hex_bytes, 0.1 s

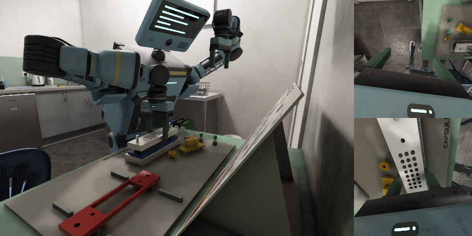R -66 214 647, 1 100 0, -86 1 50, 56. L 203 -40 940, 0 100 0, -71 0 -70, 110. Base. Camera 282, 0 23 97, 100 -2 0

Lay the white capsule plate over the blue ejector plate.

8007FF80580080080061E800800800800800800000800800800
